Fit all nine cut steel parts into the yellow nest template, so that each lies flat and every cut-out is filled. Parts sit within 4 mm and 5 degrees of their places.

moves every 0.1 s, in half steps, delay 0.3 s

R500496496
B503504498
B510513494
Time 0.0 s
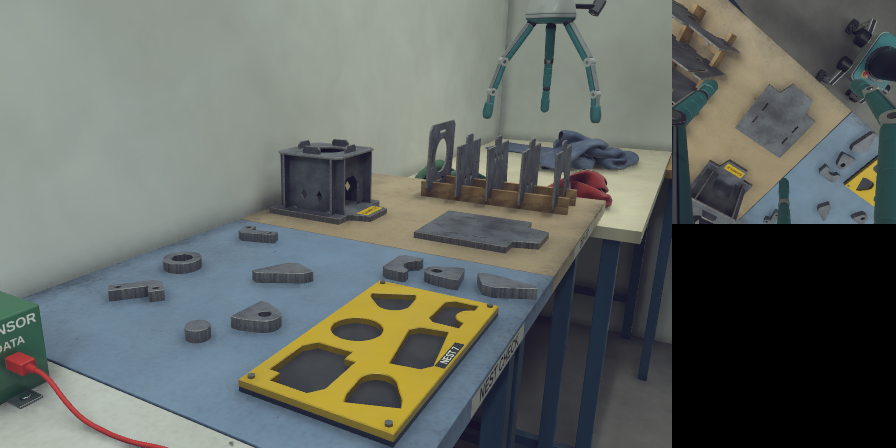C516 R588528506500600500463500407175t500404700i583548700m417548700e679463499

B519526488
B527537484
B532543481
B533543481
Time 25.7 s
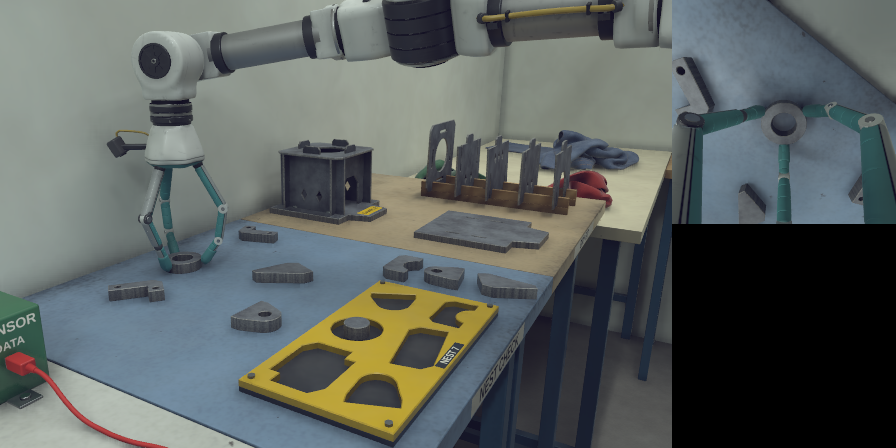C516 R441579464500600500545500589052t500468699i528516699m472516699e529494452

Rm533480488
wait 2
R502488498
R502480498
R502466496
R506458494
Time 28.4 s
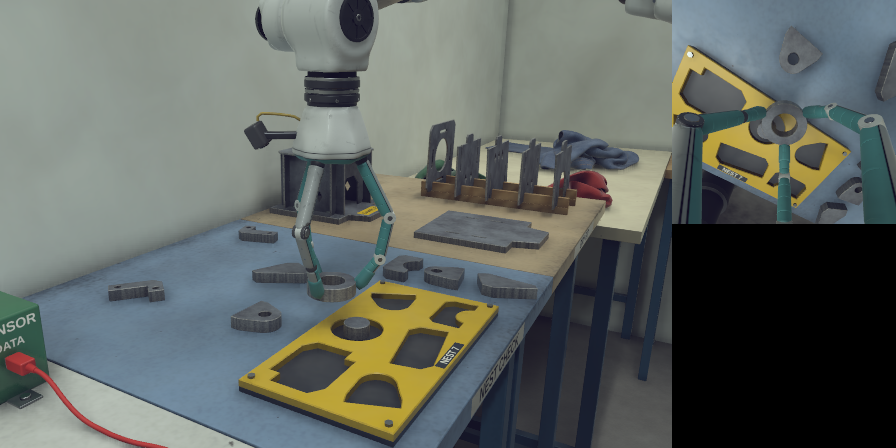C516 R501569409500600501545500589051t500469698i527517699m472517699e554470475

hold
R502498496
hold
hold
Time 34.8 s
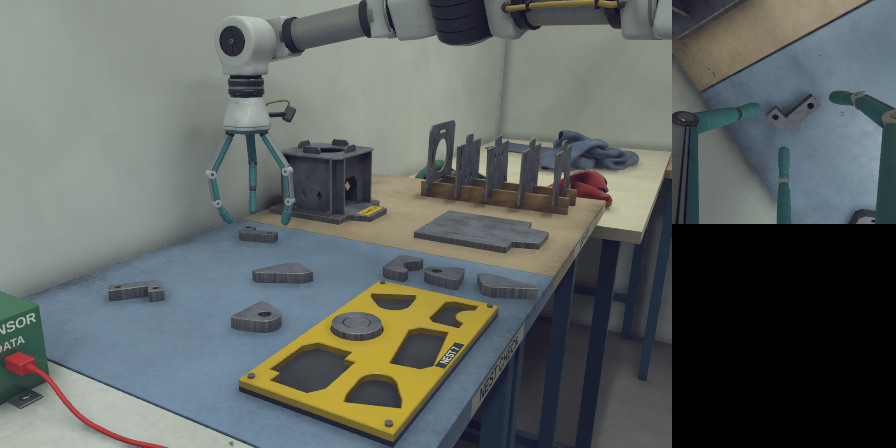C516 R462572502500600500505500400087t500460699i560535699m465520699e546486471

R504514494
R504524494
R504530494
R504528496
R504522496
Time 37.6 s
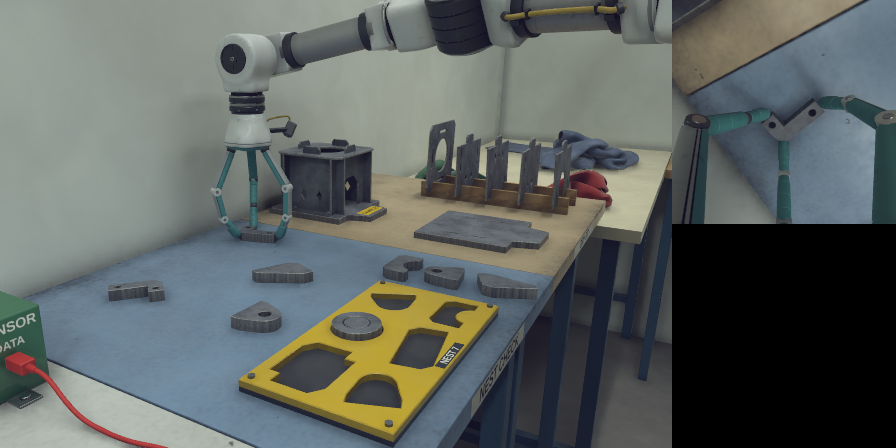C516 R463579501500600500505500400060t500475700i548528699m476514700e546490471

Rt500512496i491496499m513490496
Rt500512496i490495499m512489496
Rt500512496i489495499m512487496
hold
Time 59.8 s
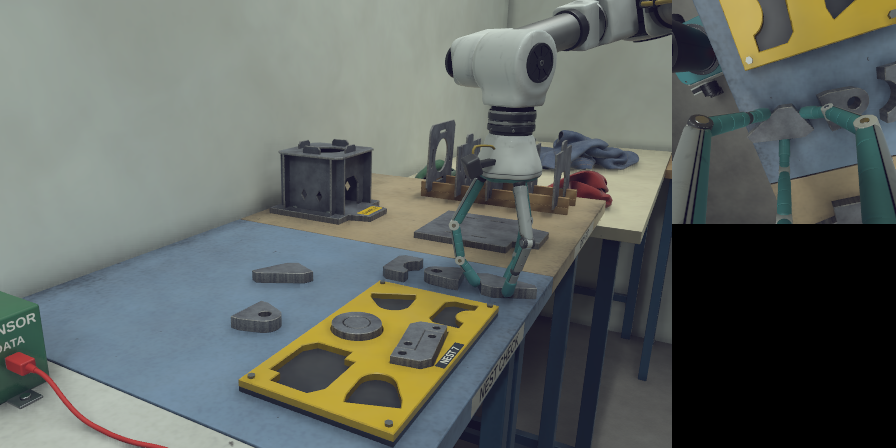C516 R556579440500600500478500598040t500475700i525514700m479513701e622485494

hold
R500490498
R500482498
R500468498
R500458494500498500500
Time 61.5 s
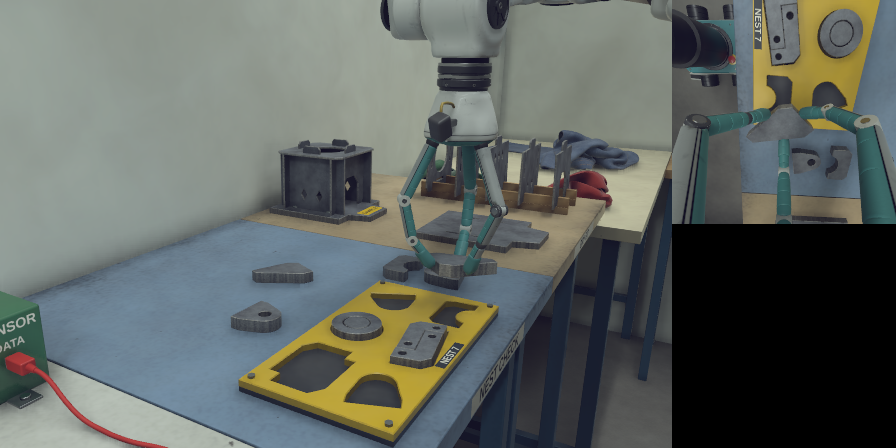C516 R531563416500600500439500579040t500474699i524514699m478513701e574470486

R392514385498442502500e375516408
R394516387498444502500e385524408
R405518397500448502500e403524411
R419522414500456502500e424526424
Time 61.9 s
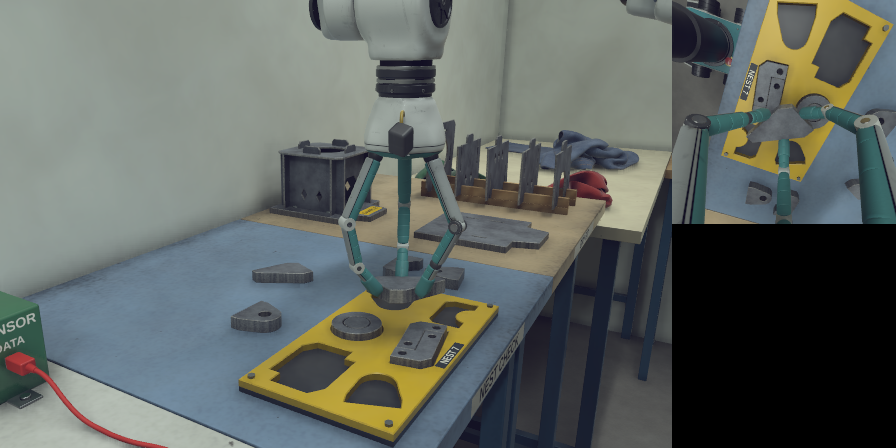C516 R513565398501600500417500556040t500474699i524514699m478513701e549471471

R441524435500468502500e447526445
R460526456498478502500e466522462
R479518475e481520479
R489508489e494506492
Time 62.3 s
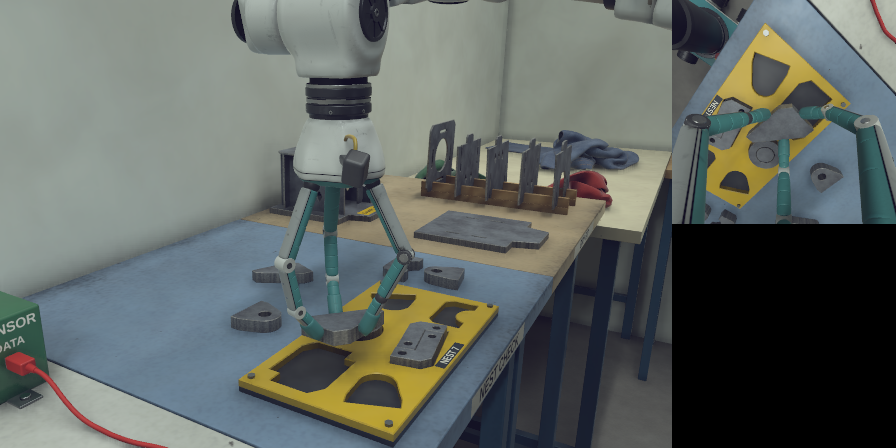C516 R499568383501600500406501533040t500474699i524514699m478513701e537474460

Re498506498
hold
hold
hold
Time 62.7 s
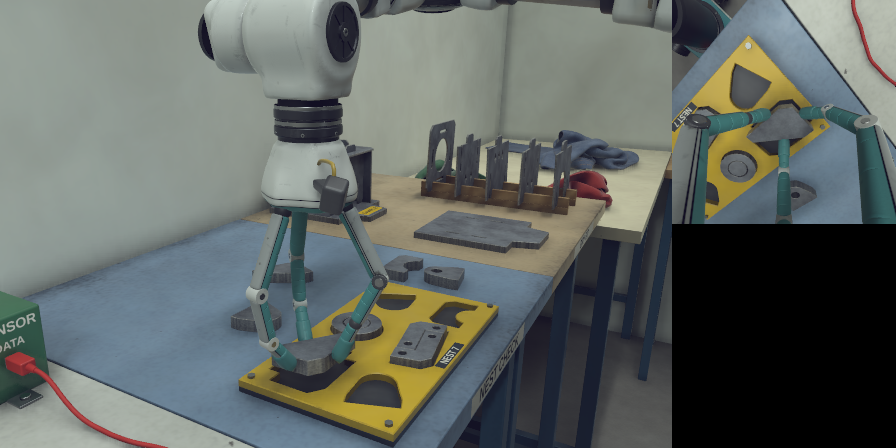C516 R494572378500600500403500523040t500474699i524514699m478513701e532477455

R502500498
R502504496500498500500
R502508496
R502512496
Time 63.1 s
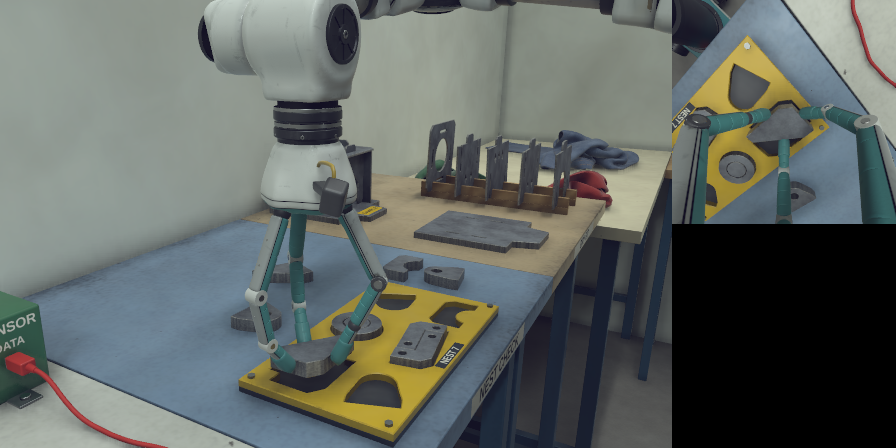C516 R494572378500600500403500523040t500474699i524514699m478513701e532477455

R502512498
R502512498
R502510498
R500508498
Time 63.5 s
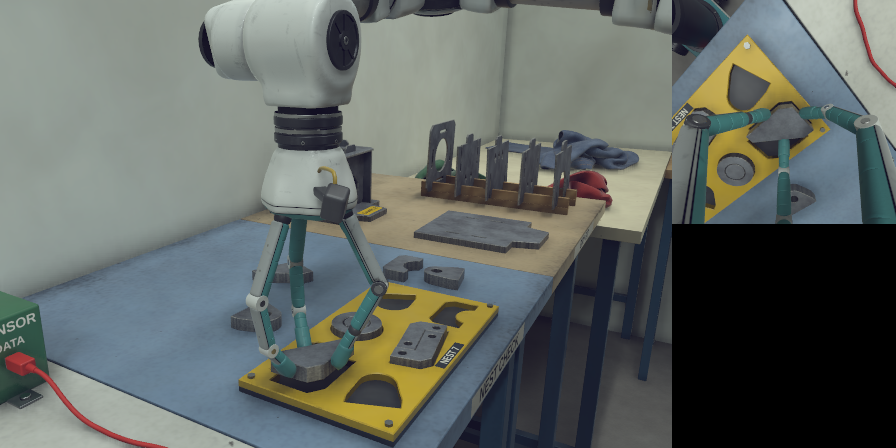C516 R494574378500600499403500523040t500474699i524514699m478513701e532478455

R500504498
hold
hold
hold
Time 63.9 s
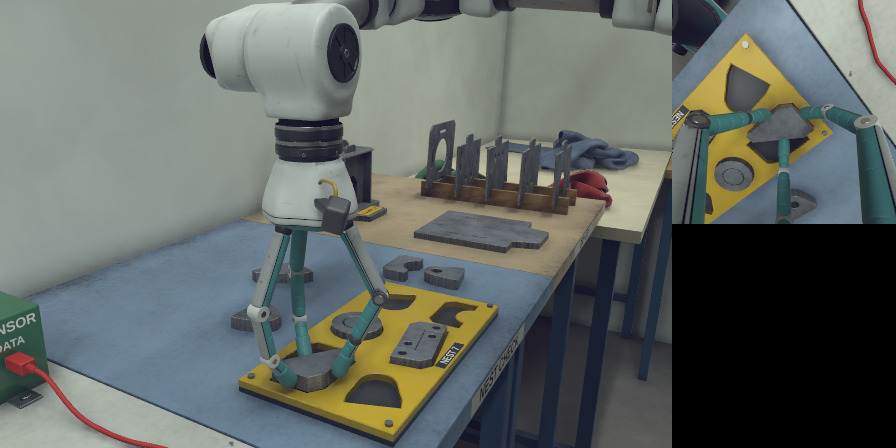C516 R494576378500600499403500523040t500474699i524514699m478513701e532479455

Rt500488500i511507500m495503500
Rt500485501i516509502m491505500
Rt500482502i516509502m490506500
R502500498t500486500i516509501m496503500
Rt500491499i514508499m502499499
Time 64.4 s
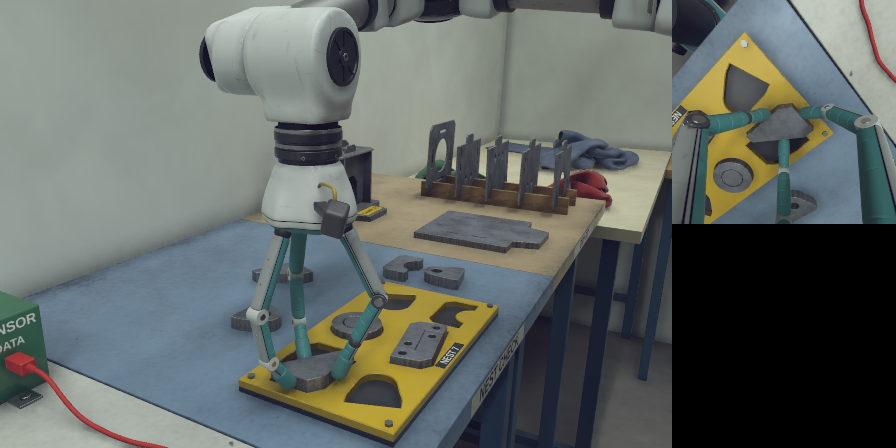C516 R494576378500600499403500523049t500468699i529517699m476514700e532479455

Rt500497499i513507498m504498499
hold
Ri504502499
hold
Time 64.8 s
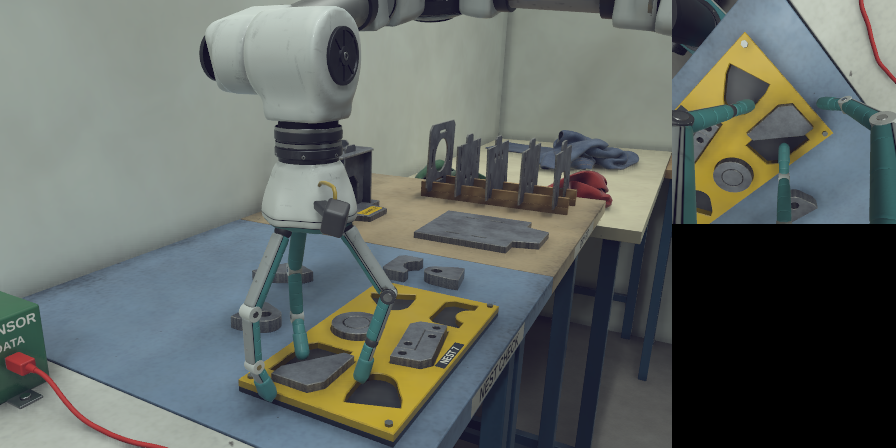C516 R494576378500600499403500523082t500450700i551529701m471517700e532480455

hold
R502488496
R500474500
R499462512502504500500
R496456530502506500500
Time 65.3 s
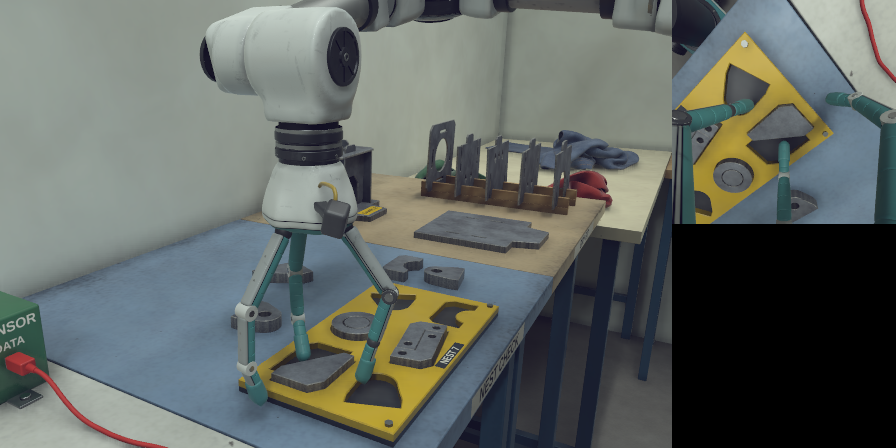C516 R494577378500600499403500523084t500451699i556532699m473516700e532480455

R493456558500510500500
R488458587500514500500
R484460617500520500500
R481466637500524500500e576484576
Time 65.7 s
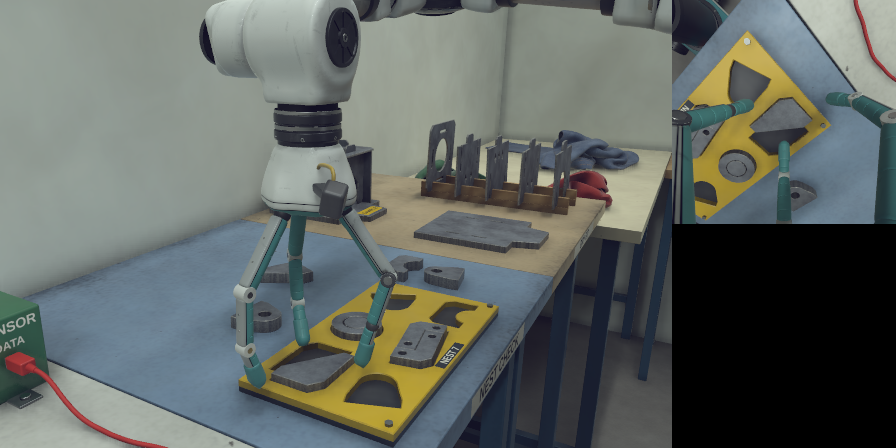C516 R493572380500600500403500524084t500451699i556532699m473516700e533477456

R480476651500526500500
R480488657502528500500
R478498659502528500500
R478508659502528500500
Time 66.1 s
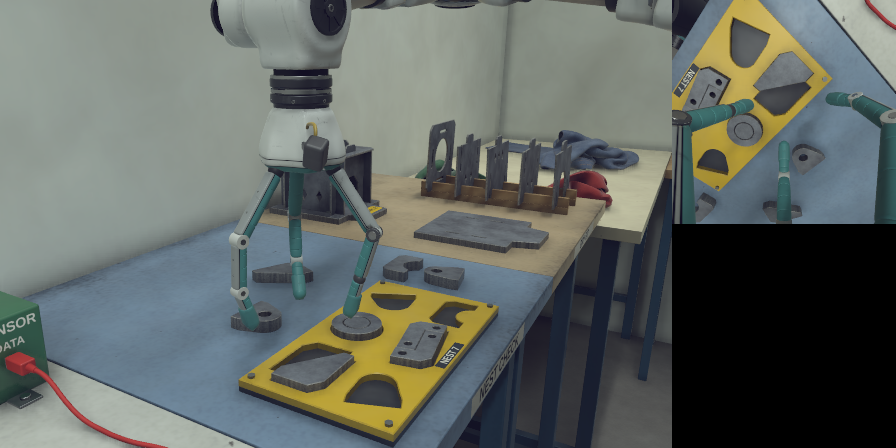C516 R490565400500600499406500535084t500451699i556532699m473516700e546474470

R478514659502528500500
R480518655502526500500e554520537
R483520639502524500500e546520530
R486522617502520500500e533514520
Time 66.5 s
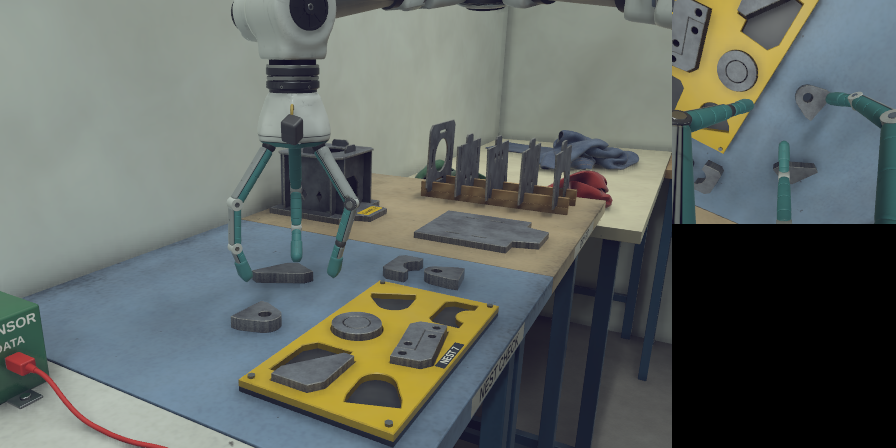C516 R487565426500600499413500549084t500451699i556532699m473516700e558476479

R488526587500516500500
R493528558
R496520530502506502500
R499510512
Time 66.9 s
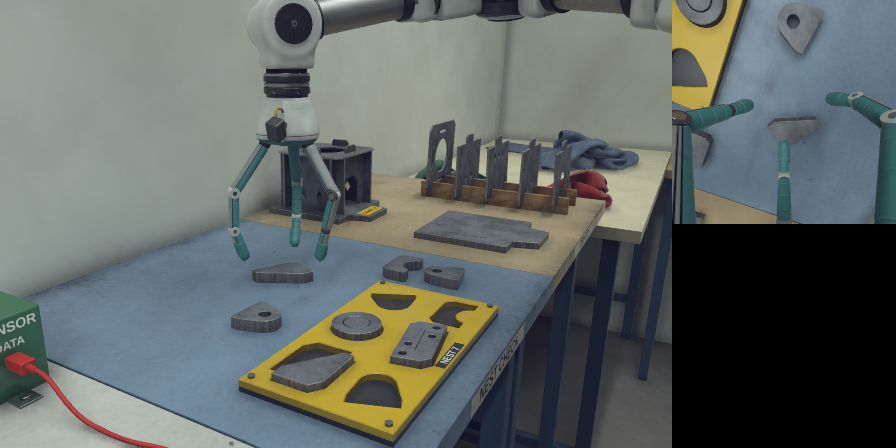C516 R484569448501600500420501560084t500451699i556532699m473516700e564479483

hold
hold
R500498498500500500500
hold
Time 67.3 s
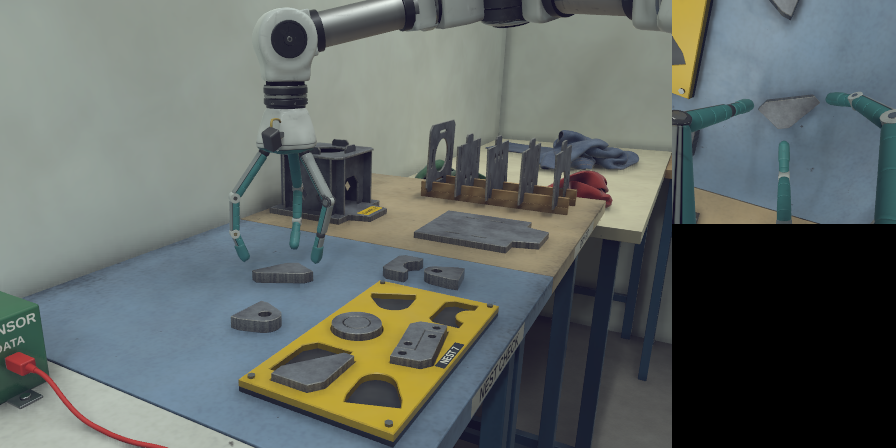C516 R483572454500600500422500563084t500451699i556532699m473516700e565480483

hold
hold
R500506496
R498514494
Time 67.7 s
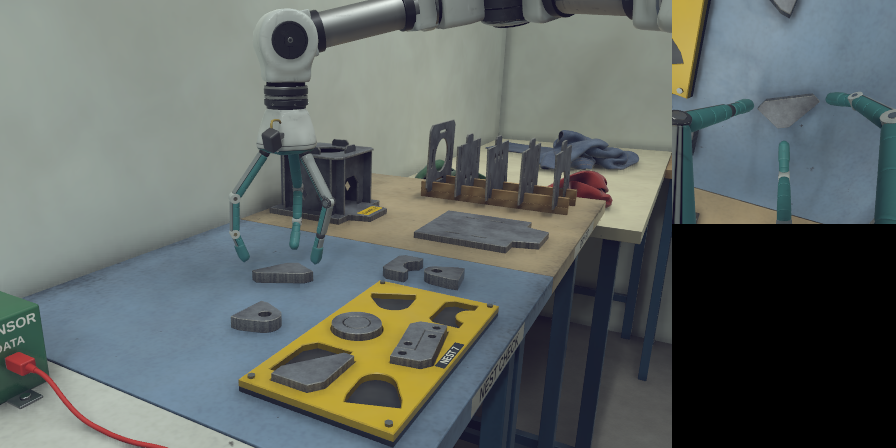C516 R483572454500600500422500563084t500451699i556532699m473516700e565480483

R498524494
R498528496
R500526496
R502522498
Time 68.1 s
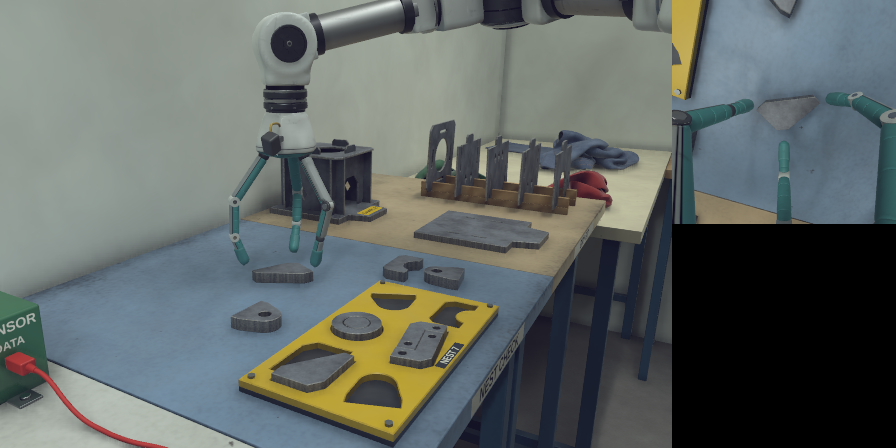C516 R482574454500600500422500563084t500451699i556532699m473516700e564481483

hold
R502506498
hold
hold
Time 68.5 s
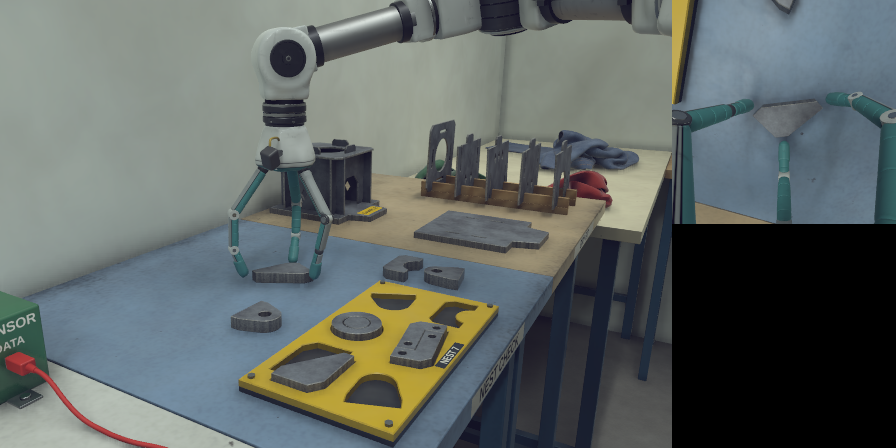C516 R482579454500600500422500563084t500451699i556532699m473516700e563483483

hold
Rt500511500i490495500m510494500
hold
Rt500508500i493496500
Rt500506500i496497500m505497499
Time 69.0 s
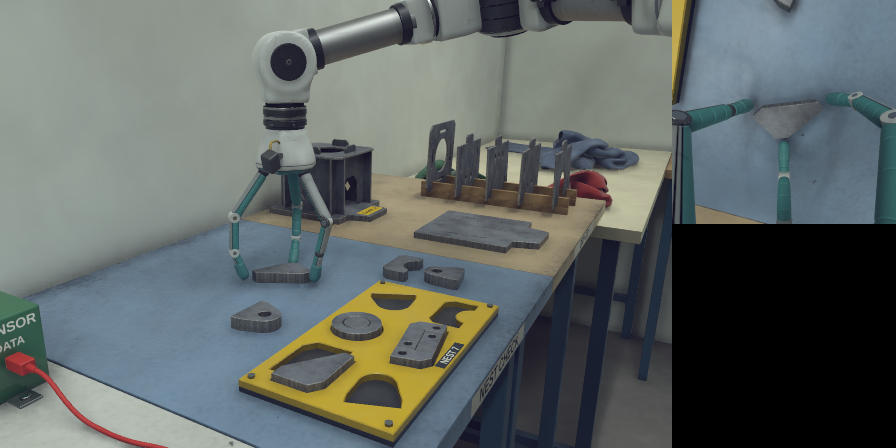C516 R482579454500600500422500563083t500451699i556532699m473516700e563483483

Rt500508499i493496500m508495498
Rt500510499i491494500m510493497
Rt500512499i488493501m513490497
Rt500513498i485492500m513489496
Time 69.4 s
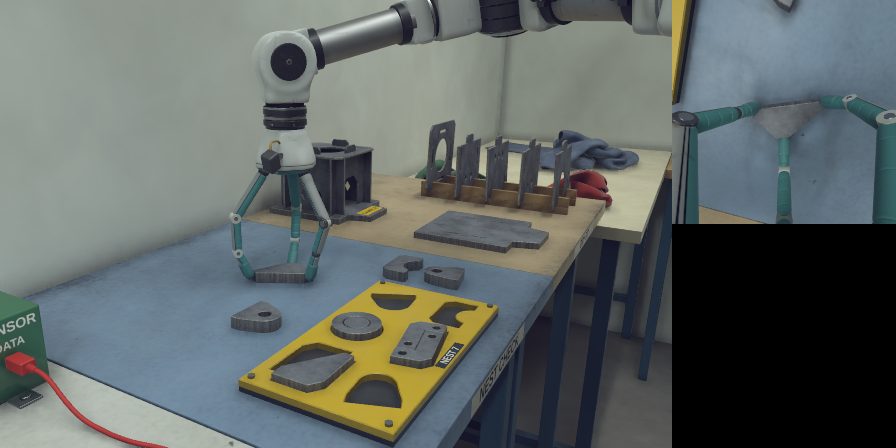C516 R482579454500600500422500563068t500460700i550528699m480512700e563483483

Rt500514498i484492500m513488495
hold
hold
R500490498
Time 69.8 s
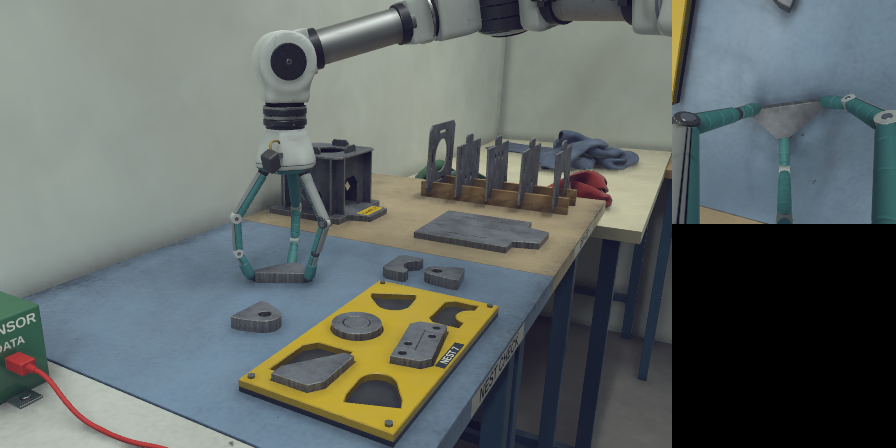C516 R482579454500600500422500563066t500461700i548528700m480512701e563483483

R500480498
R500468498
R502456494500498500500
R505452480500496500500
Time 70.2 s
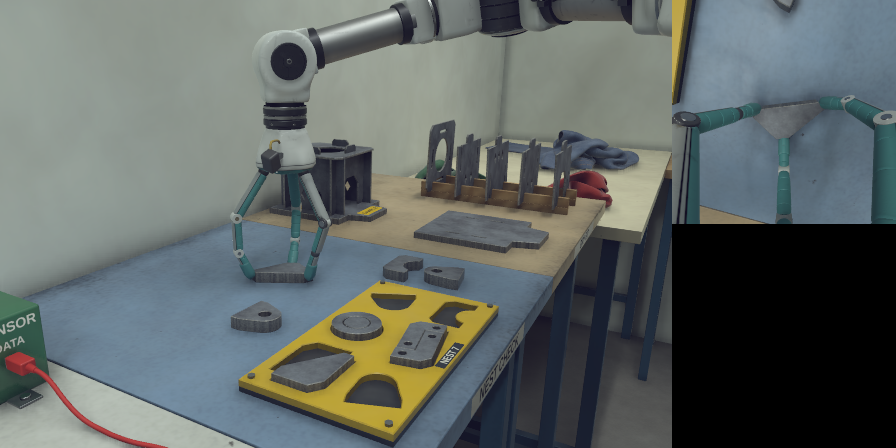C516 R482579454500600500422500563066t500461700i548528700m480512701e564483483

R508450462500492500500
R511450435500488500500
R515452409500482500500
R522458379500476500500e473472481
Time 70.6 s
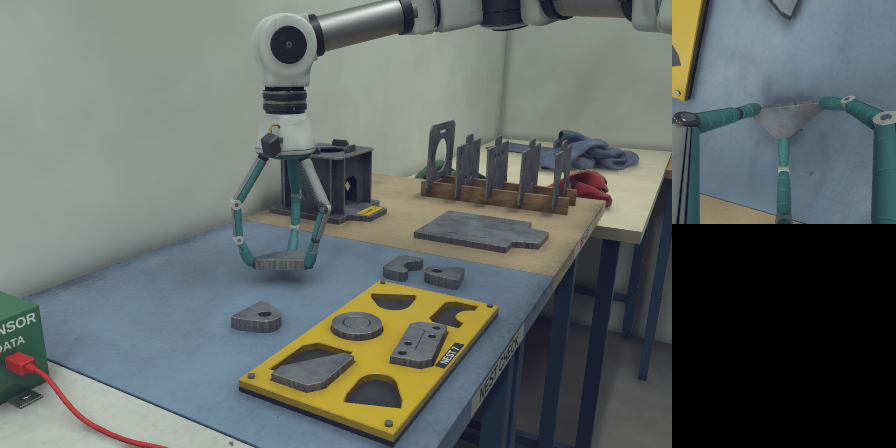C516 R483572452500600500421500562066t500461700i547528700m479512701e564480483

R527464356500472500500
R530478342500470500500
R532496338500468500500
R532508338500468500500
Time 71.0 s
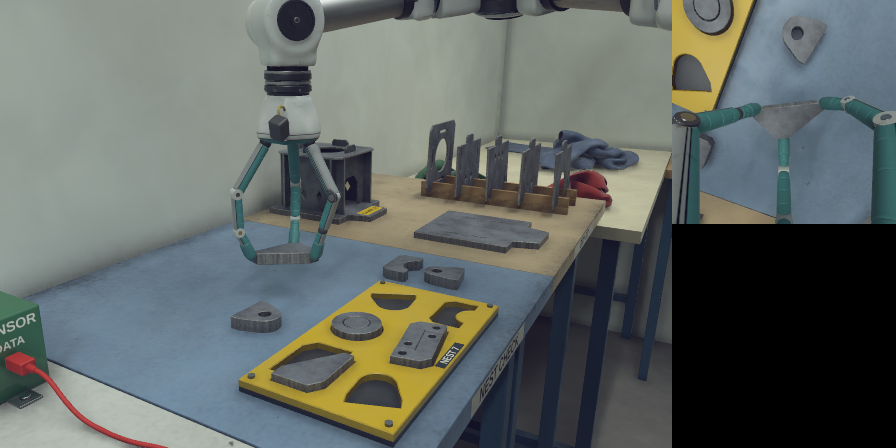C516 R485566438500600500416500554066t500461700i547529700m479512701e562477481

R530514340500468500500
R529518354498472498500e431506443
R524522377498476498500
R519526411498482500500
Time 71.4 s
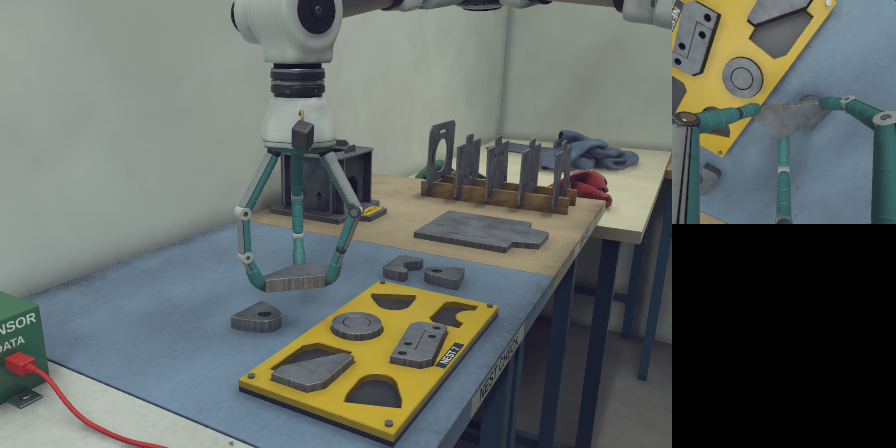C516 R490566410500600501407499536066t500461700i547529700m479512701e549475472

R513524439498488500500
R508518464
hold
hold
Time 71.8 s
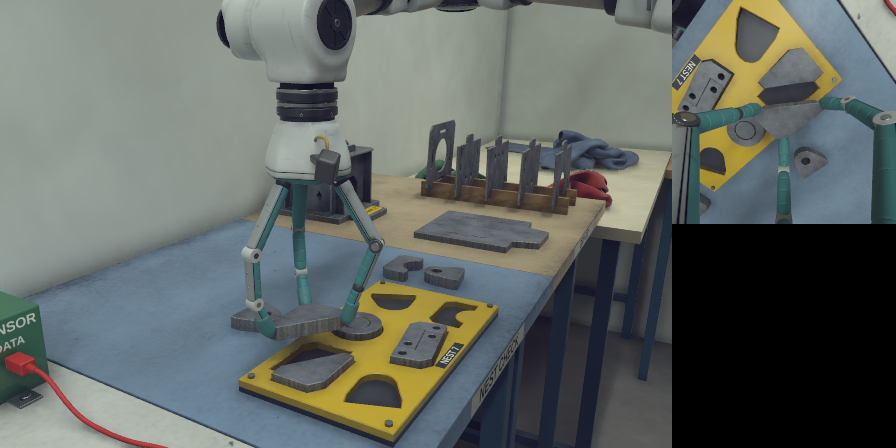C516 R493571393500600500403500525066t500461700i547529700m479512701e541476465

R502498498
hold
hold
R502500498500498500500
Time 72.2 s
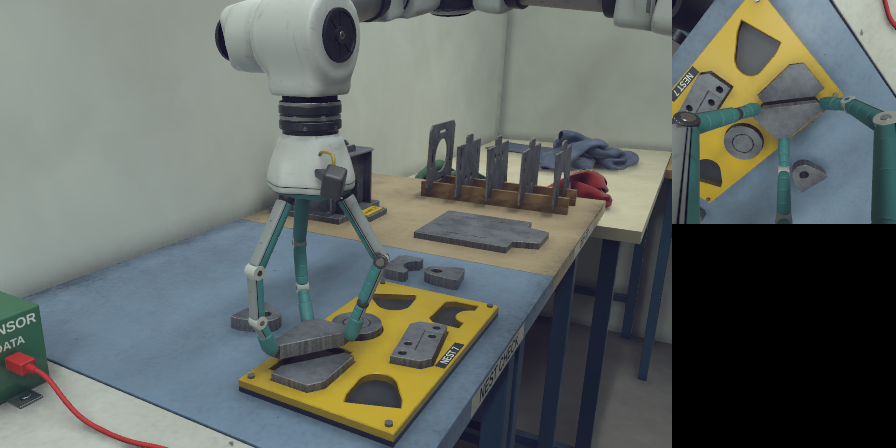C516 R494572391500600499403500524066t500461700i547529700m479512701e539477464

R502502496
R502508496
R500510496502498500500
R500512496
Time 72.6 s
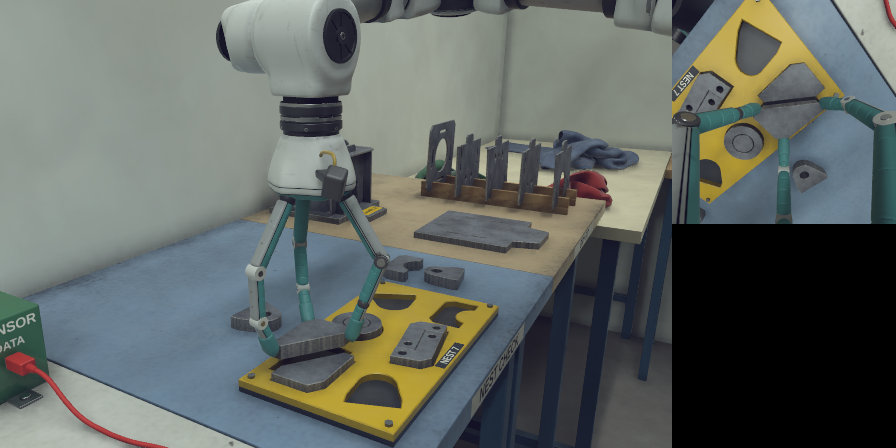C516 R494572391500600499403500523066t500461700i547529700m479512701e540477464

R500512496
R502510496
R502508498
R502504498
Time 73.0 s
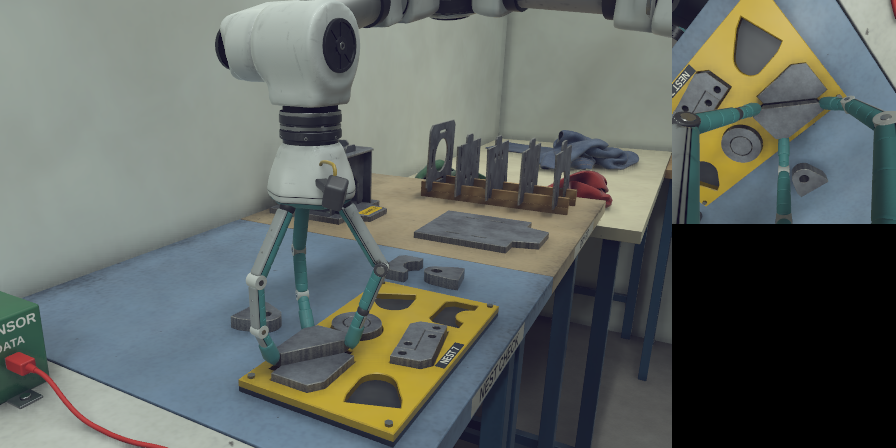C516 R494575391501600500403500522066t500461700i547529700m479512701e539479463

hold
hold
hold
Rt500489500i507504500m495503500
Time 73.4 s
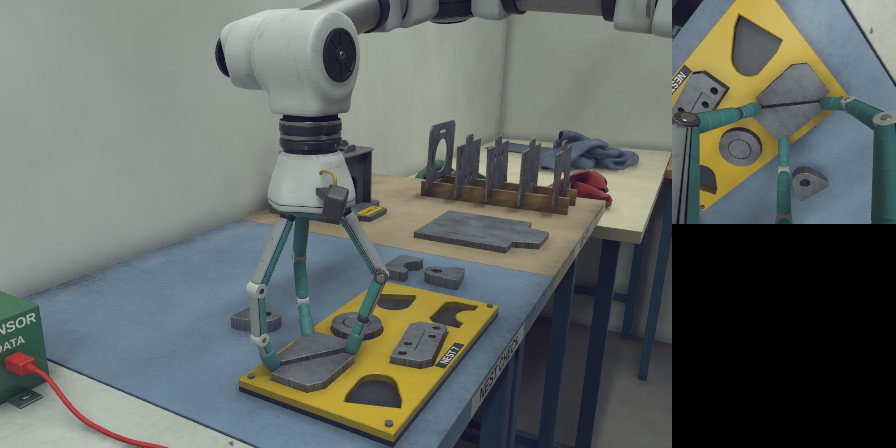C516 R494576391501600500403501522066t500461700i547529700m479512701e539480463

Rt500485500i513507500m491505500
Rt500484500i516509499m490506500
R502500498t500496500i505503499m496503500
Rt500505499i496497499m502499499
Rt500507500i493495500m504498500
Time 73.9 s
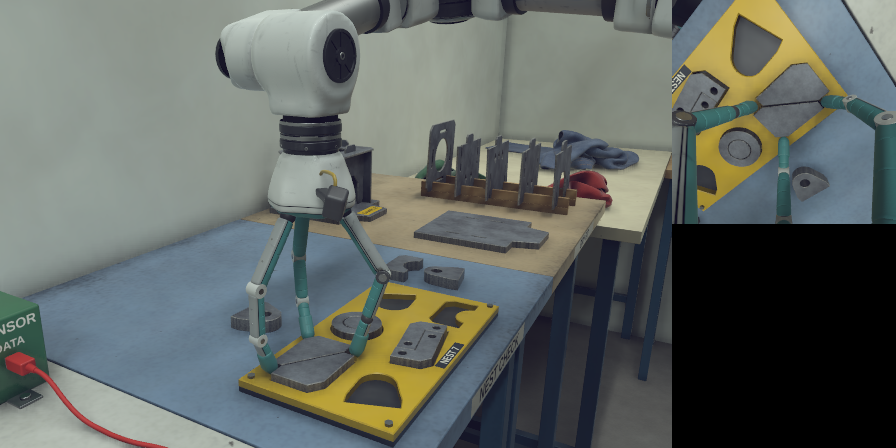C516 R494576391500600500403500522086t500448700i557534701m473515701e539479463

Rt500505500m503498499
R500498496
hold
hold
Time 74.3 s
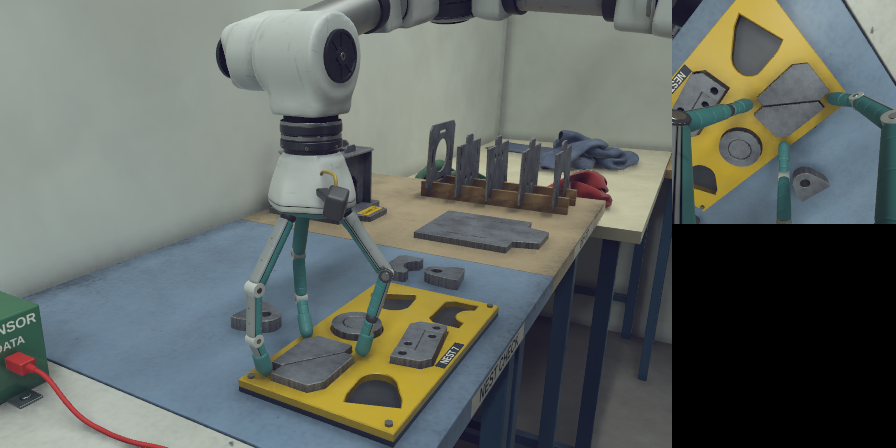C516 R494577391500600500403500522083t500451700i556532700m473515700e539480463

hold
R502486498
R500474498500502502500
R496462504500510502500
R493456510500520500500
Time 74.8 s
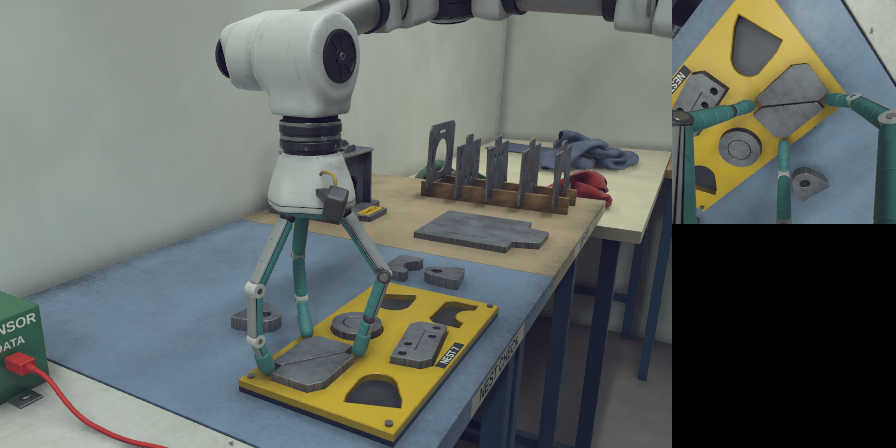C516 R494576391501600500403501522080t500453700i555532700m475515699e539480463

R485456521500538500500
R476458533500554500500
R468466544500574500500
R463474550500586500500e517484515
